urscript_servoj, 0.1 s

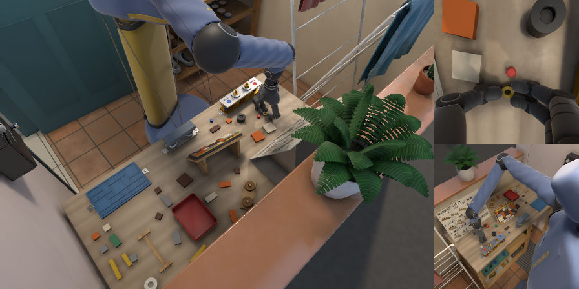R joints 86 41 -121 110 -59 -17 9, 643 -246 3, 4 -3 -100, -84 55 -5, 13, tips 0 -19 158, 15 17 159, -15 17 160. Torso joints 809. Base. Camera 721 -1112 1009, -19 51 -84, 93 36 1
servoj([1.5066, 0.7179, -2.1193, 1.9144, -1.0309, -0.2881, 0.1559])
rq_move(233)
set_thumb([0.000, -0.019, 0.158])
set_index([0.015, 0.017, 0.159])
set_middle([-0.015, 0.017, 0.160])
set_torso([0.809])
set_base([0.000, 0.000, 0.0000])

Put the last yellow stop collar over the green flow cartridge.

servoj([1.5074, 0.7183, -2.1193, 1.9158, -1.0321, -0.2885, 0.1568])
rq_move(255)
set_thumb([0.000, -0.016, 0.157])
set_index([0.015, 0.014, 0.159])
set_middle([-0.015, 0.015, 0.158])
set_base([0.000, 0.000, -0.0001])
